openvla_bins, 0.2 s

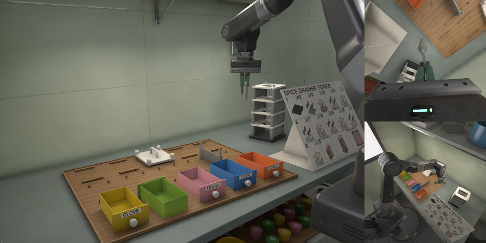R 242 -122 1138, 4 93 37, -99 -1 13, 3. Base. Camera 410, -3 -97 -24

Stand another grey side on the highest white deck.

154 103 144 129 153 134 0 128 128 128
